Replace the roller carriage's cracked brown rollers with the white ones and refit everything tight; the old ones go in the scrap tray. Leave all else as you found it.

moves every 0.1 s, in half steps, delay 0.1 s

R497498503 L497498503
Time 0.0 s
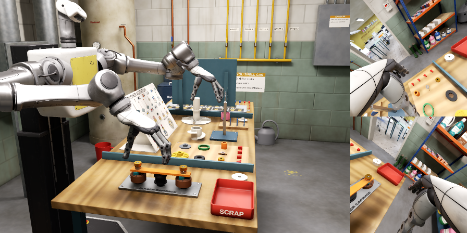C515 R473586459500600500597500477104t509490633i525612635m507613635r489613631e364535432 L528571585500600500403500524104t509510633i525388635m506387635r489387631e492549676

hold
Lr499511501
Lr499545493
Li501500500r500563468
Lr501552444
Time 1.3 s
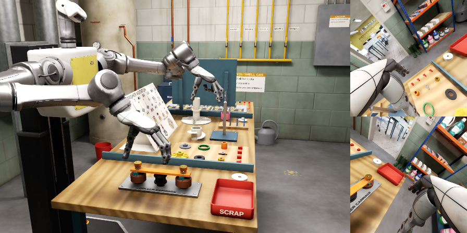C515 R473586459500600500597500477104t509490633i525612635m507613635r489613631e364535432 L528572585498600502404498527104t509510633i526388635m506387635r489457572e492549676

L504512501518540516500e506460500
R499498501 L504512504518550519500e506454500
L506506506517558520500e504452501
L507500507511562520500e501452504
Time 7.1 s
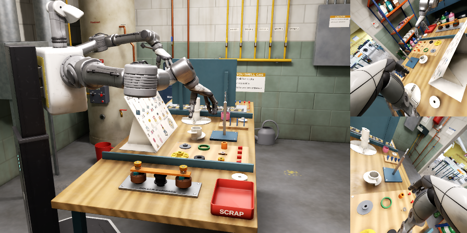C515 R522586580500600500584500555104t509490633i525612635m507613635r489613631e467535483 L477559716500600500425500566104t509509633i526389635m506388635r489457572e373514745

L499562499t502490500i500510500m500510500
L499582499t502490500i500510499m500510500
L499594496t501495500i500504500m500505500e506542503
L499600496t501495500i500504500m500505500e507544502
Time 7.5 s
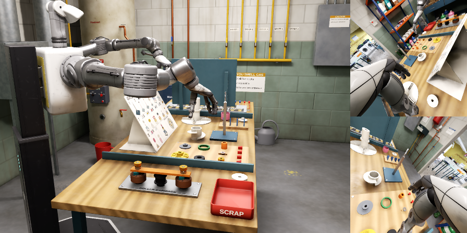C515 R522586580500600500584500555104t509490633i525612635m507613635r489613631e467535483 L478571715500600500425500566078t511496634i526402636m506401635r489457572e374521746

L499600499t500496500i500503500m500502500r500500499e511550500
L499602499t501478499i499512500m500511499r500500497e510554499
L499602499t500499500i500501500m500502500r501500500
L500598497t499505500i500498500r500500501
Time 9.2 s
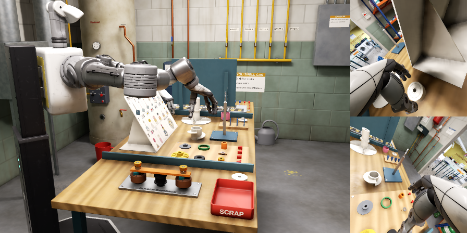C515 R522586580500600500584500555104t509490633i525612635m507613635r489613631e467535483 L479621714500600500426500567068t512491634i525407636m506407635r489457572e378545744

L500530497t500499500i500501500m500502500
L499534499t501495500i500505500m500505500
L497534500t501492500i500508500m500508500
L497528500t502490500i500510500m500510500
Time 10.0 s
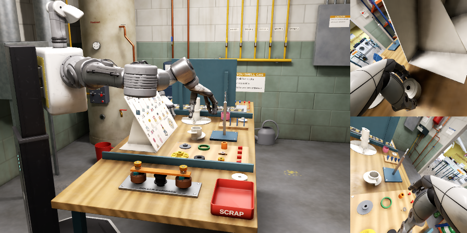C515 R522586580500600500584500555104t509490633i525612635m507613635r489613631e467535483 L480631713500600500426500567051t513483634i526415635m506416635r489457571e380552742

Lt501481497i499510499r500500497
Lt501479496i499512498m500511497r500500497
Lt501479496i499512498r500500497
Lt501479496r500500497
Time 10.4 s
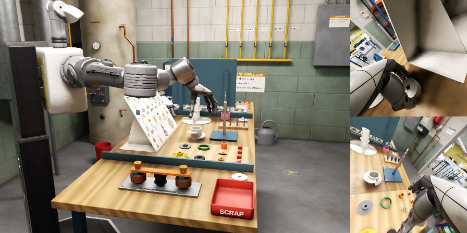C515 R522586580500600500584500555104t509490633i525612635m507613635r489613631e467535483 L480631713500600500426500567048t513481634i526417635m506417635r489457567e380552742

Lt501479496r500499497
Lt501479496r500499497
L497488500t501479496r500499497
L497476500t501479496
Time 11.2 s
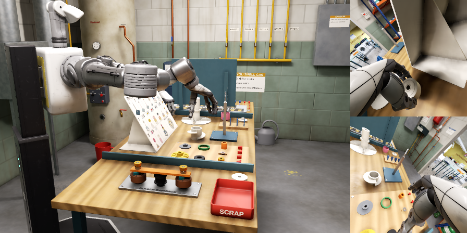C515 R522586580500600500584500555104t509490633i525612635m507613635r489613631e467534483 L480621713500600501426500567048t513482634i526417635m506417635r489455561e379547743

L497392500t501479496e493446507
L499392499t501479496e496448504
L497394500t501479496e500448503
L499394501t501479496e501446499
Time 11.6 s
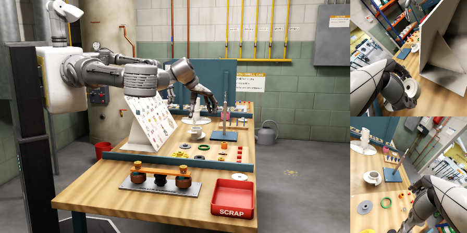C515 R522586580500600500584500555104t509490633i525612635m507613635r489613631e467534483 L480598713500600501426500567048t513482634i526417635m507417635r489453560e377535745

L497394500t501479496e503450497
L497392500t501479496e504454496
L499390501t501479496e503450494
L496398501t501479496e504454493
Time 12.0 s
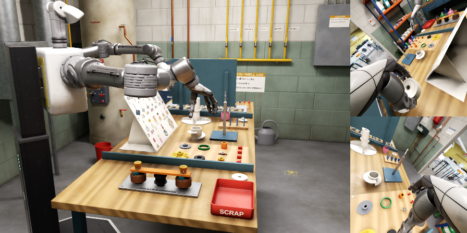C515 R523586580500600500584500555104t509490633i525612635m507613635r489613631e467534483 L480576713500600500426500567048t513482634i526417635m507417635r489453560e376524745

L497408500t501479496e506460492
L497422500t501479496e506468492
L497444500t501479496
L499464501t501479496
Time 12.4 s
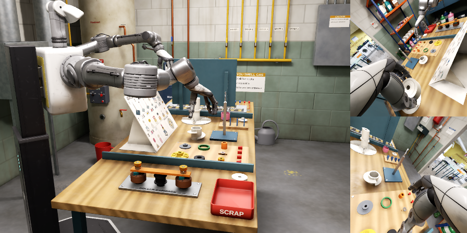C515 R522586580500600500584500555104t509490633i525612635m507613635r489613631e467535483 L480558713500600500426500567048t513482634i526417635m507417635r489453560e376515744

L497484500t501479496
Lt501479496
Lt501479496
Lt501479496
Lt501479496
Lt501479496 B500500496
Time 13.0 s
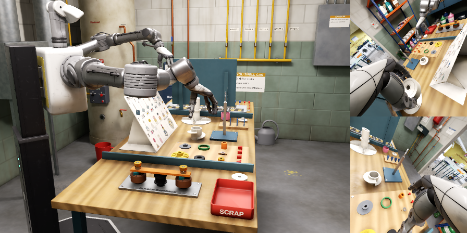C515 R522586580500600500584500555104t509490633i525612635m507613635r489613631e467535483 L480555713500600500426500567048t513482634i526417635m507417635r489453560e376513743

Lt501479496 B500500490
Lt500479496 B501500482
Lt500479496 B501500474
Lt500479496 B501500466
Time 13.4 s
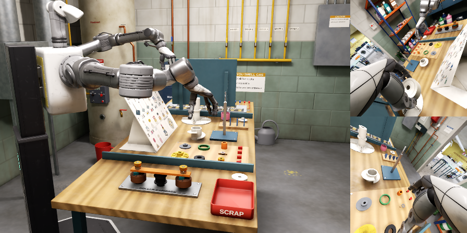C515 R522586574500600500586500552104t509490633i525612635m507613635r489613631e464534480 L484555709500600500428500570048t513482634i526417635m507417635r489453560e380513743

Lt500479496 B501500459
Lt500479496 B501500452
Lt500479496 B501500446
Lt500479496 B501500440
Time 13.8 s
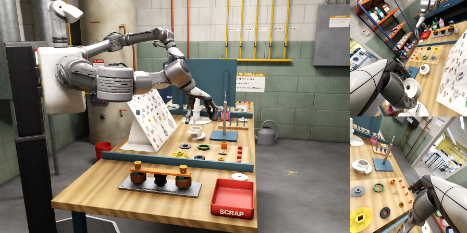C515 R518586554500600500591500540104t509490633i525612635m507613635r489613631e451534469 L498556692500600500438500578048t513482634i526417635m507417635r489453560e398513739

Lt500479496 B502500434
Lt500479496m500511497 B502500429
Lt500479496i499508499 B502500425
Lt500479496 B502500422
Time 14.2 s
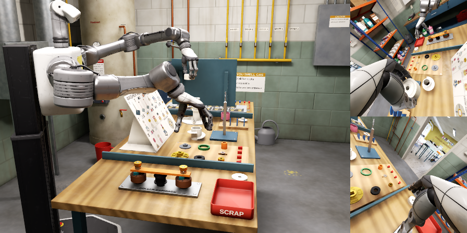C515 R508586523500600500598500522104t509490633i525612635m507613635r489613631e426534453 L515556662500600500454500589047t513481634i526419635m506417635r489453560e425513728

L496496501t500479496 B502500419
Lt500479496 B502500416
Lt500479496 B502500414
Lt500479496 B502500414
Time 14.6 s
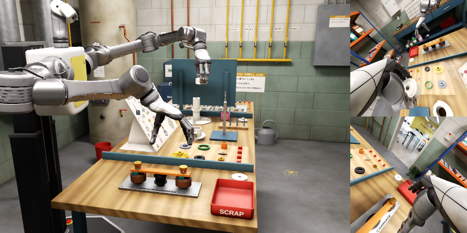C515 R487586488500600500600500498104t509490633i525612635m507613635r489613631e391534441 L527555622500600500477500597047t513481634i526419635m506417635r489453560e455513709

Lt500479496 B502500414
Lt500479496 B503500414
Lt500479496 B503500415
Lt500479496 B502500418
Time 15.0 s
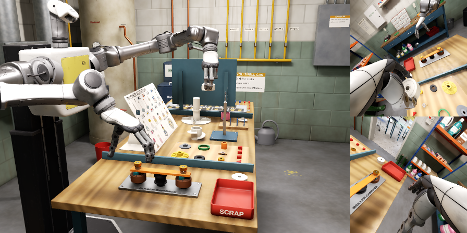C515 R457586459500600500596500473104t509490633i525612635m507613635r489613631e352534437 L530555578500600500502500600047t513481634i526419635m506417635r489453560e482513680

Lt500479496 B502500420
Lt500479496 B502500424
Lt500479496 B502500428
Lt500479496 B501500432
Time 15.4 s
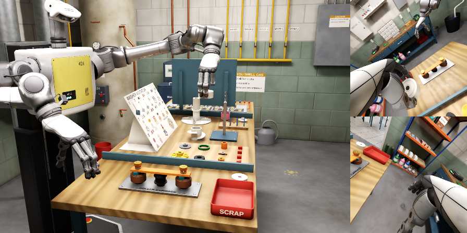C515 R424586439500600500587500451104t509490633i525612635m507613635r489613631e316534442 L522555539500600500525500597047t513481634i526419635m506417635r489453560e499513648

Lt500479496 B501500437
Lt500479496 B502500443
Lt500479496 B502500450
Lt500479496 B501500457
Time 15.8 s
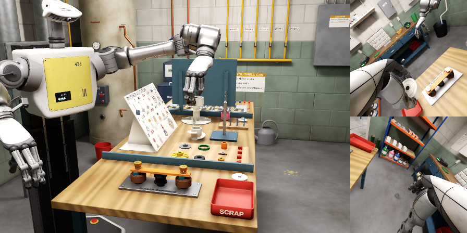C515 R396586430500600500577500437104t509490633i525612635m507613635r489613631e289534452 L510555510500600500542499591047t513481634i526419635m506417635r489453560e507513621

L500498503499500501500t500479496 B501500463
Lt500479496 B501500470
Lt500479496 B500500478
L501500504t500479496 B500500487
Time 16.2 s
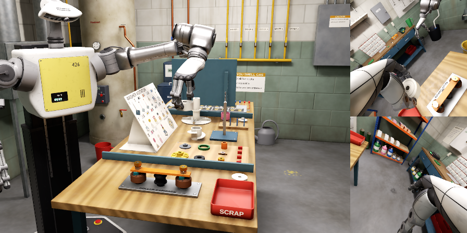C515 R379586427500600500570500429104t509490633i525612635m507613635r489613631e274534461 L501555495500600500551500586047t513481634i526419635m506417635r489453560e510513604

Lt500479496 B500500494
Lt500479496
Lt500479496
Lt500479496
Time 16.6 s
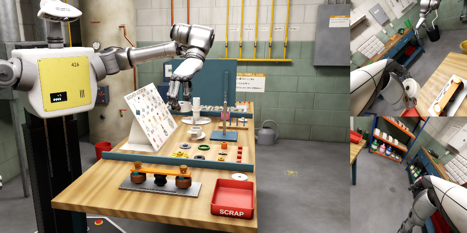C515 R376586426500600500569500428104t509490633i525612635m507613635r489613631e271535463 L499556493500600500552500585047t513481634i526419635m506417635r489453560e510513600

Lt500479496
Lt500479496
Lt500479496
Lt500479496
Lt500479496
Lt500479496
Lt500479496
L500502506500502500500t500479496
L500508508500506500500t500479496i498509499
L501522513500516500500t500479496
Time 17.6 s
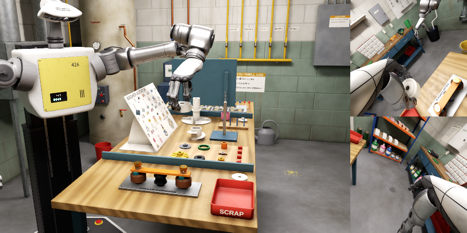C515 R376586426500600500569500428104t509490633i525612635m507613635r489613631e271534463 L499556493500600500553500585047t513481634i526419635m506417635r489453560e510513600

L502538520500526500500t500479496
L502552526500534500500t500479496
L502560528500538500500t500479496m501511497
L501562530500540500500t499479496
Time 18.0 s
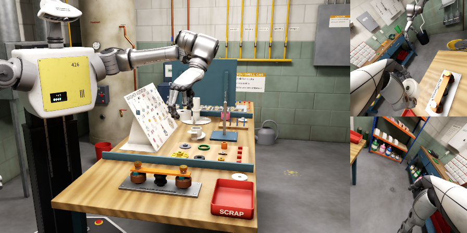C515 R376586426500600500569500428104t509490633i525612635m507613635r489613631e271535463 L500565497500600500569500572047t513481634i526419635m506417635r489453560e511519600

L501562530500540500500t499479496e500538489
L501562530500540500500t499479496e499534484
L501562530500540500500t499479496
L502562531500540500500t499479496
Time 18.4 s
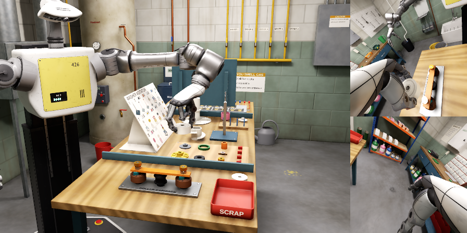C515 R376586426500600500569500428104t509490633i525612635m507613635r489613631e271534463 L500579503500600500587500549047t513481634i526419635m507417635r489453560e511527599

L504560530500540500500t499479496
L501562530500540500500t499479496
L501562530501538499500t499479496
L501562530501540499500t499479496e492532477
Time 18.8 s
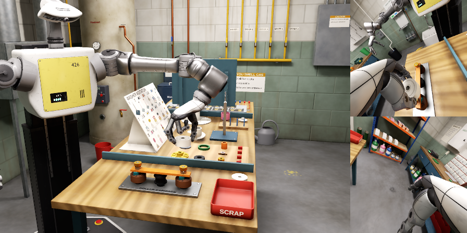C515 R376586426500600500569500428104t509490633i525612635m507613635r489613631e271534463 L500592509500600499598501522047t513481634i526419635m507417635r489453560e511536596

L504562530501540499500t499479496e492526477
L502562528500540500500t499479496
L501562530500540500500t499479496
L501560530500540500500t499479496
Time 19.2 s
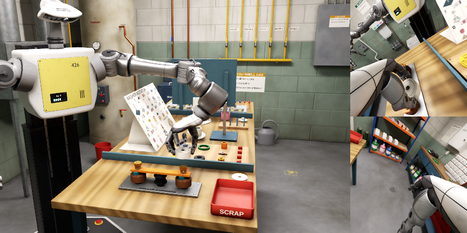C515 R376586426500600500569500428104t509490633i525612635m507613635r489613631e271535463 L501606514500600500600500492047t513481634i526419635m507417635r489453560e509542593

L501562530501540499500t499479496
L502562528501538499500t499479496
L501558527500536500500t499479496
L501556524500530500500t499479496e489526486
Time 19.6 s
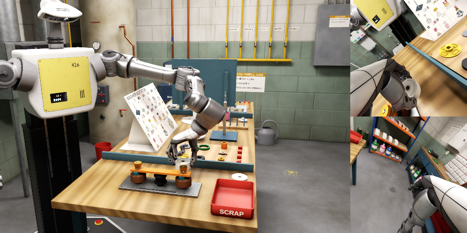C515 R376586426500600500569500428104t509490633i525612635m507613635r489613631e271535463 L502619520499600500593500464047t513481634i526419635m507417635r489453560e508550590

L500552514499518499500t499479496e490522484
L501542507500508497500t500488498i499505499m500506498
L499530504t500499500i500501500m500501500
L500516503t500501500i500499500m500499500
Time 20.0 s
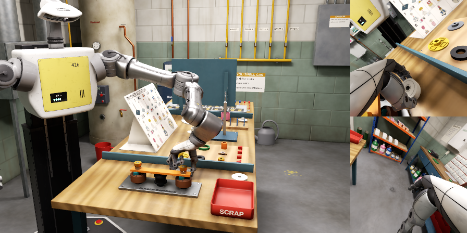C515 R376586426500600500569500428104t509490633i525612635m507613635r489613631e271535463 L502630522500600500588500453048t513482634i526418635m507417635r489453560e506555588

hold
Lt500500499i500499500m500499500
Lt500501500i500499500m500499500
L500496503t499504500i500495500m500495500
L500488503t499507500i500491500m500492500r500502505
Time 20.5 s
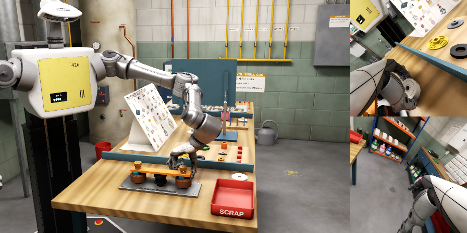C515 R376586426500600500569500428104t509490633i525612635m507613635r489613631e271535463 L502631522500600500589500454052t513484634i526417635m507415635r489453560e505556588

L499476501t499506500r500503507
L500460503r500503507
L500448503r500501506
L500444503
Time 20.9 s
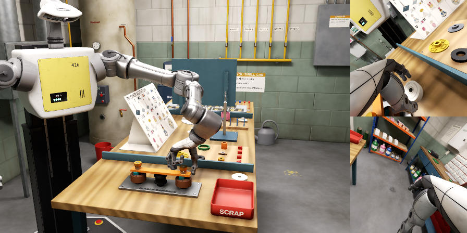C515 R376586426500600500569500428104t509490633i525612635m507613635r489613631e271535463 L502625522500600500589500454067t512491634i526408635m507407635r489457568e506554588

L500452503
L500466503r500500501
L500482503
L500492503
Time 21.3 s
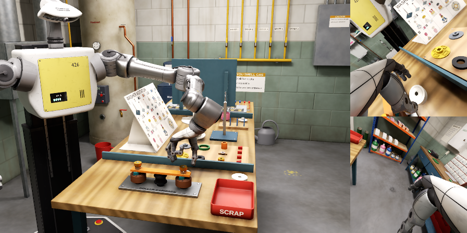C515 R376586426500600500569500428104t509490633i525612635m507613635r489613631e271535463 L502617522501600500589500454067t512491634i526408635m507407635r489456571e508549590

hold
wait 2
Rr500493501
Rr499465497
Ri501500500r500436470
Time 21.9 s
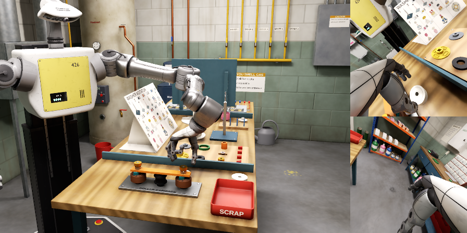C515 R376586426500600500569500428104t509490633i525612635m507613635r489608632e271535463 L502616522500600500589500454067t512491634i526408635m507407635r489456571e508549590

Rr501444448
Rr503472447
Rr501494470
hold
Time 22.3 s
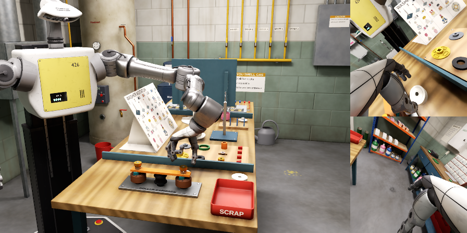C515 R376586426500600500569500428104t509490633i526612635m507613635r489544577e271535463 L502616522500600500589500454067t512491634i526408635m507407635r489456571e508549590

hold
R500498503r500500499
R506500506501502499500
R514506509506504497500
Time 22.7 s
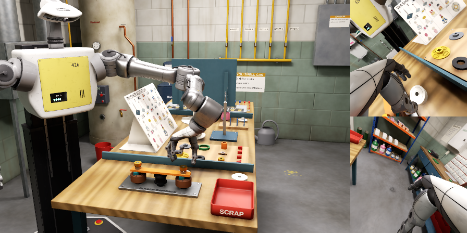C515 R377586426500600500569500428104t509490633i526612635m507613635r489543572e271535463 L502616522500600500589500454067t512491634i526408635m507407635r489456571e508549590

R527514513511508495500e524534482
R542520521517512492500e537542475
R557522531519514490500e547554471
R574524542523514492500e563558464
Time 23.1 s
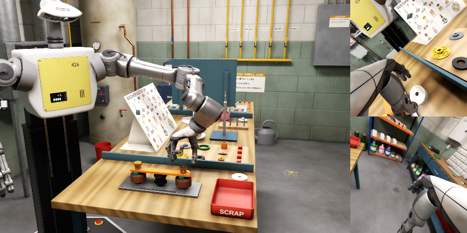C515 R384590430505599510564505423104t509490633i526612635m507613635r489543571e275540460 L502616522500600500589500454067t512491634i526408635m507407635r489456571e508549590

R592526553526514492500e583560459
R609524564527514493500e603558457 Le499494493
R620518579527514496500e622550457
R628510596525510501500e641538459
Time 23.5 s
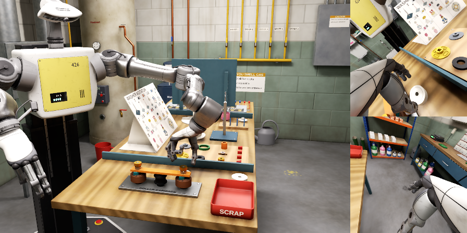C515 R404596442512595528556517419104t509490633i526612635m507613635r489543571e291552452 L502616522500600500589500454067t512491634i526408635m507407635r489456571e508548590

R631504610518508505500e656522463
R629498620513506507500e667504472 L500498503
R621492625505504511500e677490485
R608486629498504513500e678472498
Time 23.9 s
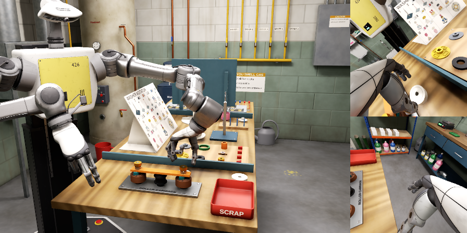C515 R432597465509592539550529419104t509490633i526612635m507613635r489543571e323557444 L502616522500600500589500454067t512491634i526408635m507407635r489456571e508548590

R594484626490504513500e671456510
R577484618484504512500e666442526
R562484607479504509500e653436538
R548484593474504508500e636432547
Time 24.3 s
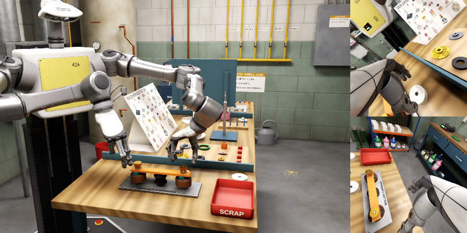C515 R450594490501595531545527415104t509490633i526612635m507613635r489543571e359548446 L502616522500600500589500454067t512491634i526408635m507407635r489456571e508548590

R537484579472502505500e614434549
R526486561472502502500e597440551
R520486547475504499500e577448548
R513490534479504498500e557458539
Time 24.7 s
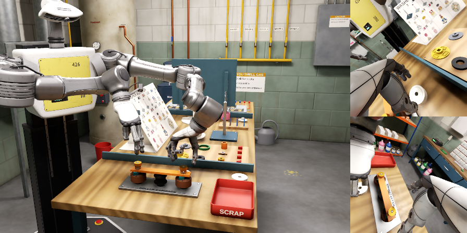C515 R458592505499599511542510410104t509490633i526612635m507613635r489543571e385534456 L502616522500600500589500454067t512491634i526408635m507407635r489456571e508548590

R509492524483502497500e540468531
R503494514489500497500e525482523
R498496507
hold
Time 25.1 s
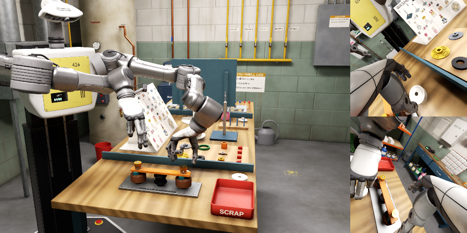C515 R460591509500600500541500409104t509490633i526612635m507613635r489543571e394527464 L502617522500600500589500454067t512491634i526408635m507407635r489456571e508548590

hold
hold
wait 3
R494498500
hold
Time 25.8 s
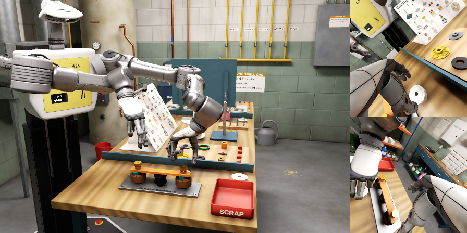C515 R460590509500600500541500409104t509490633i526612635m507613635r489543571e394526464 L502616522500600500589500454067t512491634i526408635m507407635r489456571e508548590

hold
hold
R499506501t501504501i500497501m500498500e501494501 L497492494t501497500i500503500m500502500
R497518503499500501500t501508501i500494501m500494500e507490507 L496486487500504500500t501493500i500506500m500506500
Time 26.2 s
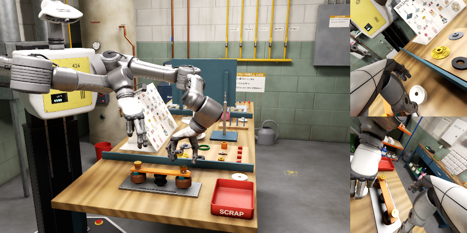C515 R460590509500600500541500409104t509490633i526612635m507613635r489543571e394526464 L502616522500600500589500454067t512491634i526408635m507407635r489456571e508548590

R496534501t502510500i500491500m500491500e510494510 L496474476500508500500t502490500i500509500m500509500
R496542501t502510500i500490500m500490500e507512504 L495464463500510500500t502489500i500510500m500511500
R497536500t502510500i500491499m500489500e504518501 L495452449500514500500t501491500i500505500m500510500
R496526499t502510500i500491500m500489500 L494444439500516500500t500498500i500505500m500505500e468454414
